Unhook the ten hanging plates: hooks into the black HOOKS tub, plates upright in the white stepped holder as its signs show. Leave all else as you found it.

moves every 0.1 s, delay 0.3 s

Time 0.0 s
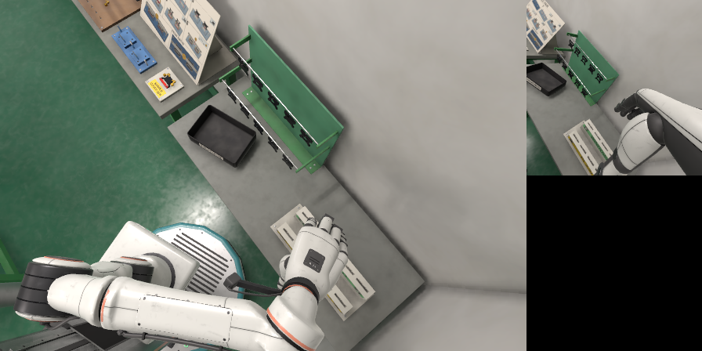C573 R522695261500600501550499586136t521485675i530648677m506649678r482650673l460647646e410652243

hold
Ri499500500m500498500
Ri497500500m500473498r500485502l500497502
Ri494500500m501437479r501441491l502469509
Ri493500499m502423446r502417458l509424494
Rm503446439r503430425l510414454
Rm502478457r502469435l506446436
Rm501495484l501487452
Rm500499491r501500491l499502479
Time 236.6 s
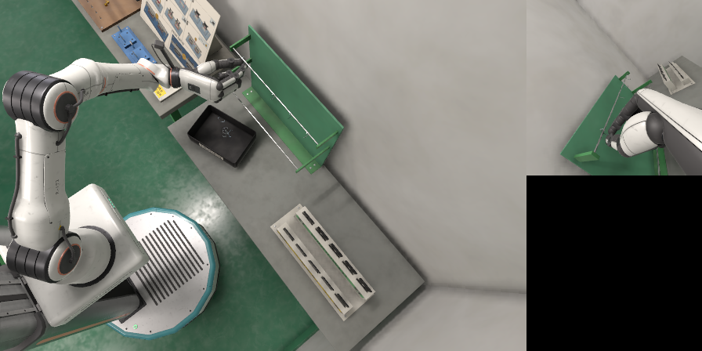C573 R483724408579514560561500421000t521557676i523577678m509562600r486558589l470556581e394644329

R500506499496500504500
R497505496494500509500
R492501492491500513500
R488501489490499513500
R486507482491496510500
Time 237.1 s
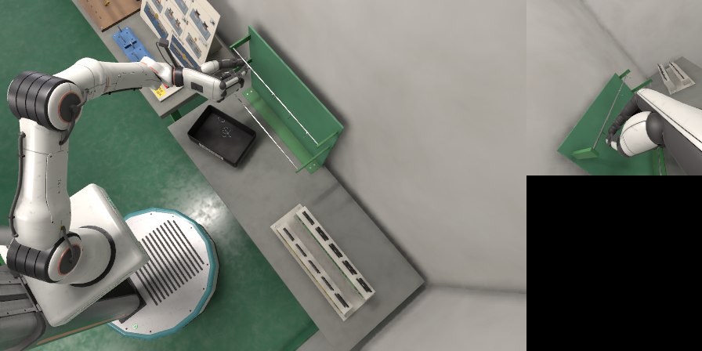C573 R484727409578520559560499420000t521557676i523577678m509562600r486558588l470556580e395645330

R486517475493493506500
R484526468493490504500
R482532464492488504500
R483535465492487504500
R485536469492487505500
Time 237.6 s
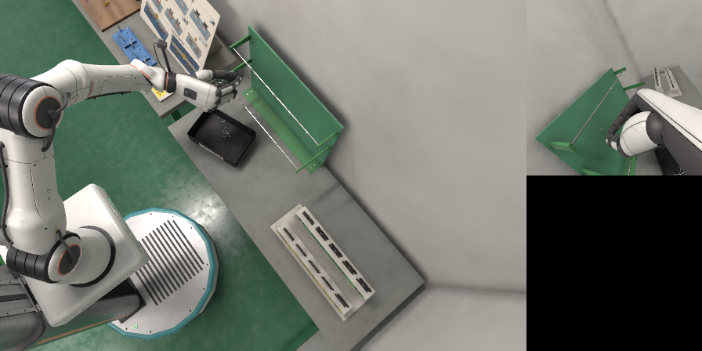C573 R477734400568542560567498426000t521557676i523577678m509562600r486558588l470556580e392635322

R490527479493489505500
R495514488494491503500
R498509492494492503500
R498510492494492504500
R498513491492489504500
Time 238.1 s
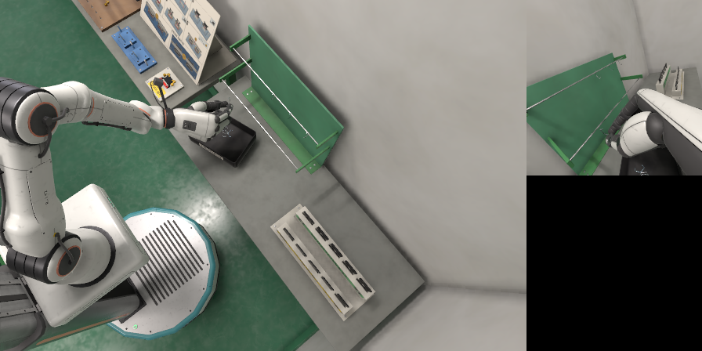C573 R469752386550556566582493443000t521557676i523577678m509562600r486558588l470556580e394631317

R498516489491486505500
R498518489491485505500
R498518490491485505500
R498519492490485506500
R499519493490485506500
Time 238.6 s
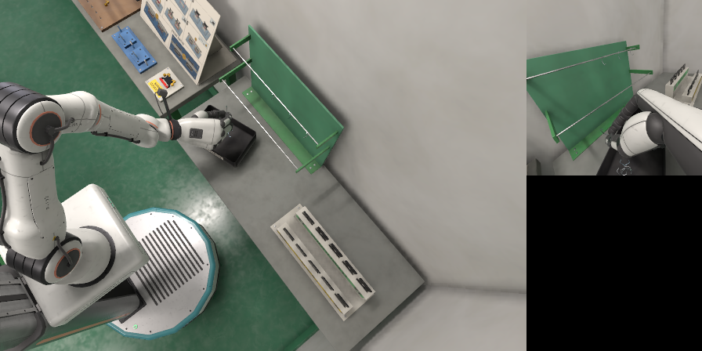C573 R467760382532568566593493463000t521557676i523577678m509562600r486558588l470556580e398629313

R499518494491486505500
R500517494491487504500
R500513496493490503500
R500508497496493503500
R500503498498496502500
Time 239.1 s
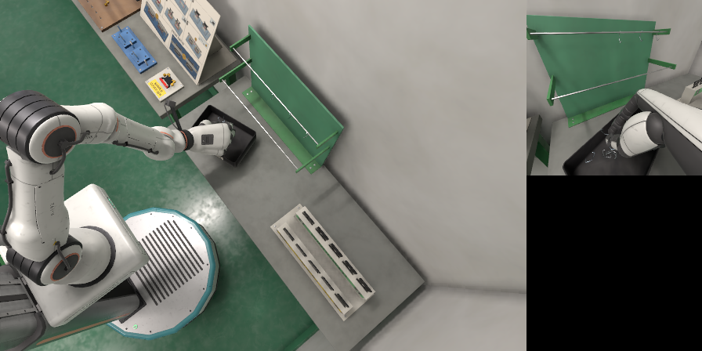C573 R465772378508581558599497490000t521557676i523577678m509562600r486558588l470556580e405628308

hold
hold
R500506501
R501513503
R502517504
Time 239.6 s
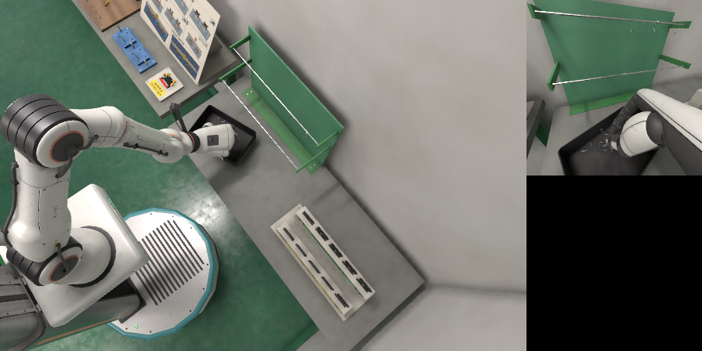C573 R464776377500585553600500500000t521557676i523577678m509562600r486558588l470556580e409629307

R503517504
R503515503
R502511502t501501500i500499500
R501506500
Rt500499500i500501500
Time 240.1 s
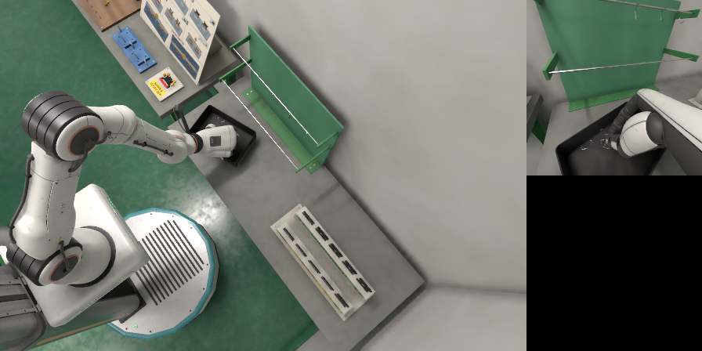C573 R466784379500585553600500500000t521557676i523577678m509562600r486558588l470556580e412635312

Rt500499500
Rt500498500i500502500
Rt500497500i500503500
Rt500495500i500504500m500500501r500500501
Rt500495500i499503500m500500503r500500503l500500502
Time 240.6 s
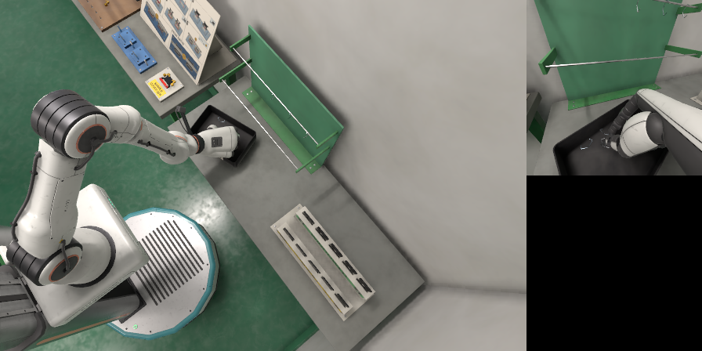C573 R466786380500585553600500500000t522556677i523578678m509562600r486558588l470556580e414638314

Rm500500503
Ri499502500m500500503r499500503l500500503
Ri500501500m500500503r499499502
Rr500499502l501500502
hold
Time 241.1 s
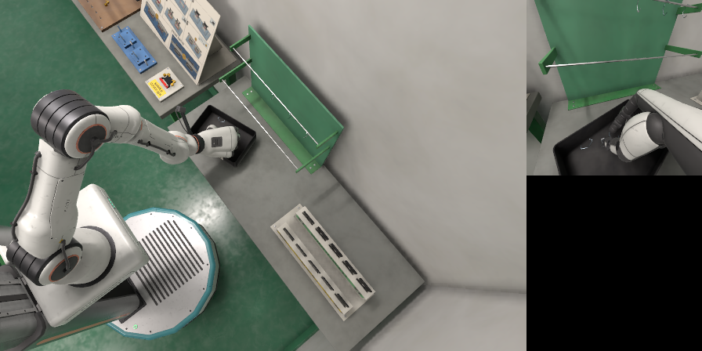C573 R466786380500585553600500500001t521550677i522582678m509562603r486558591l469556582e414638314

Rr500500501
hold
R499497499t500498500i500502500
R497487496
R496476493
R498466491502503498500
R502463490505505497500
R507464493508508496500
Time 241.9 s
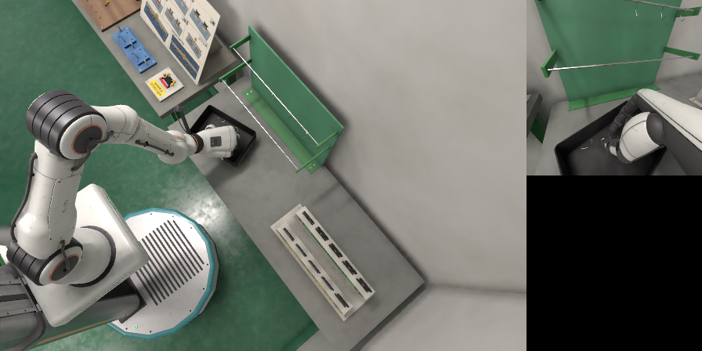C573 R465783379500585553600500500003t521548677i523584678m509562605r486557594l470556584e413636313

R513466495511511495500
R515468496512513494500
R515468496512513494500
R515469497512513493500
R515472497513513493500
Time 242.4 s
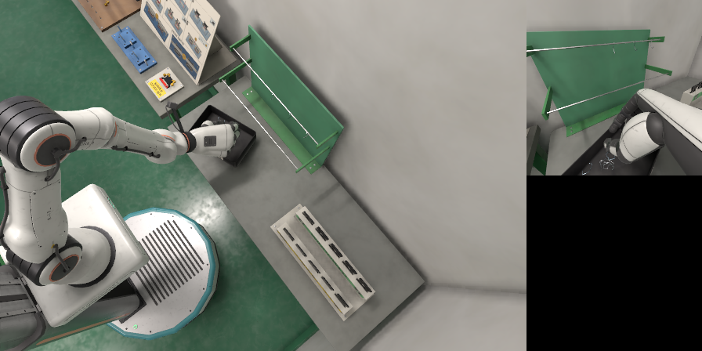C573 R470764376514576563599494485004t521548677i523584678m509562605r486557594l470556584e406626304

R515474497513513493500
R515475498513513494500
R515476498513514493500
R515478498512514493500
R515480498512513493500
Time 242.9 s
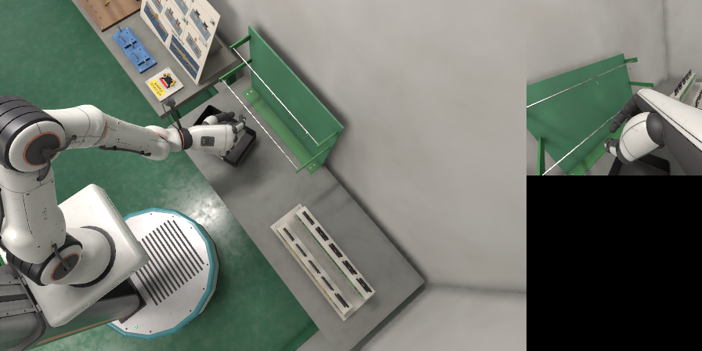C573 R479747375538558572591490460004t521548677i523584678m509562605r486557594l470556584e402624303

R515481498513513493500
R515482499513513493500
R515483499512513493500
R515484499512513494500
R514486499512512494500
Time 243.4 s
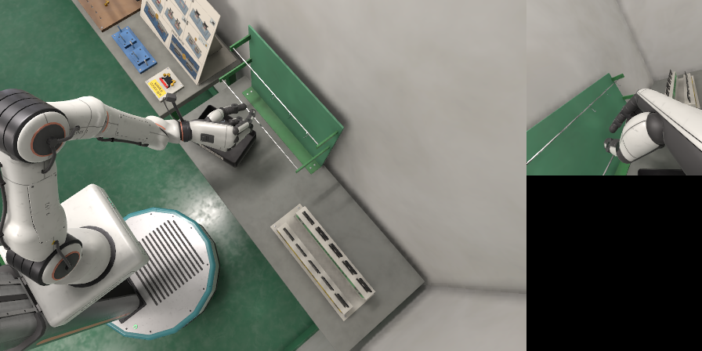C573 R488735374561535571577492437004t521548677i523584678m509562605r486557594l470556584e401627308

R511489499509509495500
R507492499506506497500
R503495499503504498500
hold
hold
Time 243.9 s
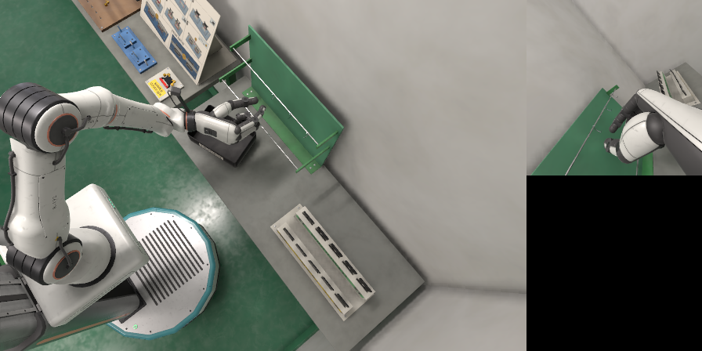C573 R496727373577516562563499422004t521548677i523584678m509562605r486557594l470556584e403632314

hold
R500499498
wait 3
R506498500
R513497501
R517498503501499501500
R516499504
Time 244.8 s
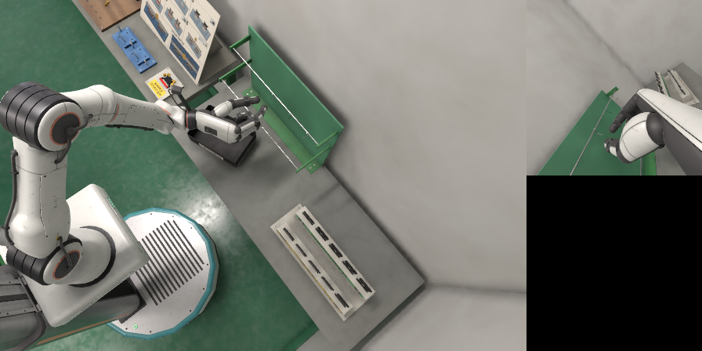C573 R497726373579514560561499420004t521548677i523584678m509562605r486557594l470556584e403633315

R513498505
R509499504
R505498502
hold
hold
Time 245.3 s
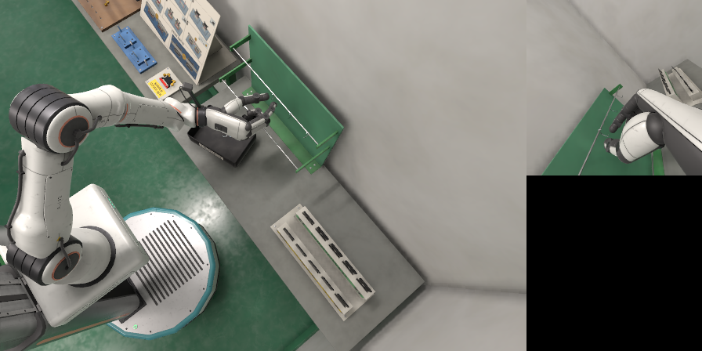C573 R505725376578514561561501421004t521548677i523584678m509562605r486557594l470556584e407635315

R499499499t500503500i500498500
Rt500506500i500496500
hold
Rt500505500i500496500
Rt500505500i500496500
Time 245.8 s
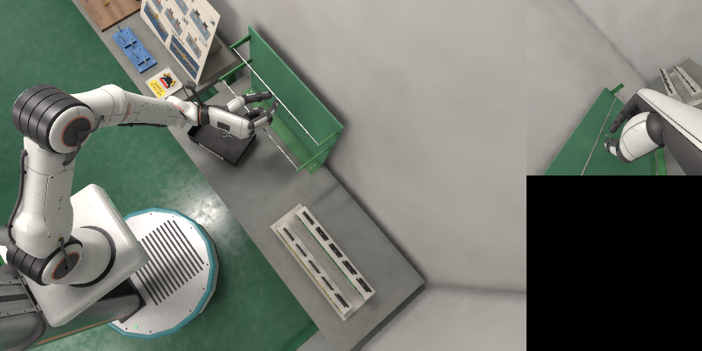C573 R506725377578514561561500421002t521550677i523584678m509562605r486557594l470556584e407635315

Ri501496500
Rt500504500i501495500
Rt500501500i500499500
Rt500502499i500498499m500500498r500500498l500500499
Rm500500497r500500497l500500497
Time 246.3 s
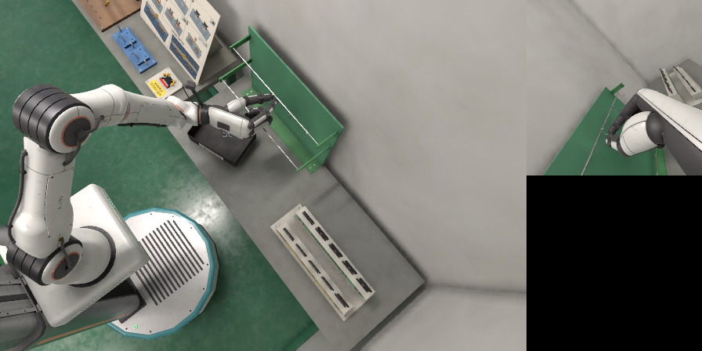C573 R506725377578514561561500421000t521557677i523578678m509562605r486557594l470556584e407635315

Rt500505499i500496499m500500496r500501496
Rt500504499m500500497l500500498
hold
hold
R501496500
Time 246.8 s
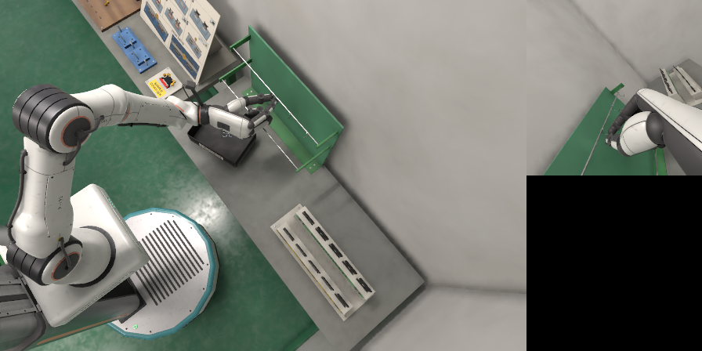C573 R506725377578514561561500421000t521558677i523577678m509562602r486558590l470556582e407635315

R502494501
R504495502
R505499502
R505502502
R503505501499500501500
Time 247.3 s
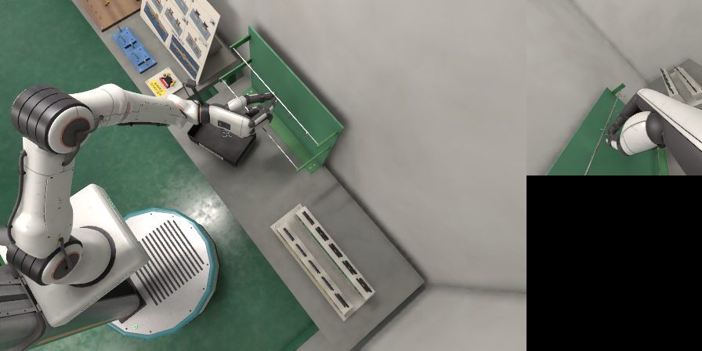C573 R507724378578514561561501421000t521558677i523577679m509562601r486558589l469556581e407635315

R500506499496500504500
R497506496493500509500
R492502492491500512500
R487500491490500513500
R478505493491496510500
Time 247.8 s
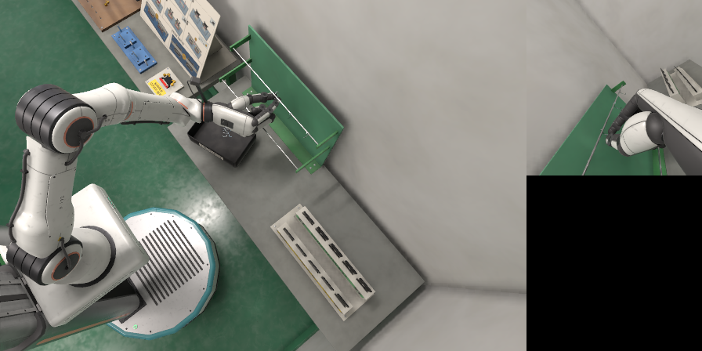C573 R508727379578520560561500421000t521558677i523577679m509562601r486558589l469556581e408636316

R471513498493492506500
R464521499493489504500
R461526499492487504500
R461530499491486505500
R466531499491486505500
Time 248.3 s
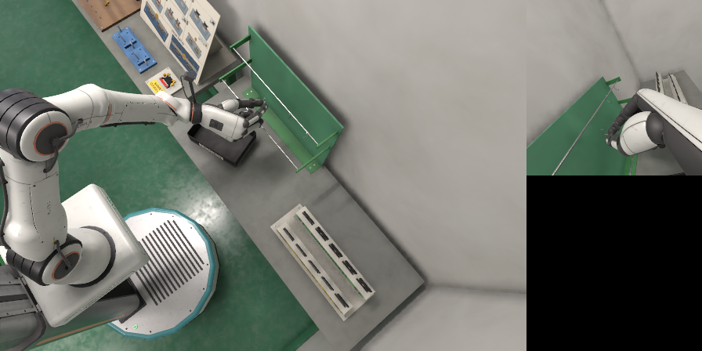C573 R497733376568542560567498426000t521558677i523577679m509562601r486558589l469556581e402627309

R475527499491485505500
R483522498490485505500
R487519498490485506500
R487519499490485506500
R488521499490484506500
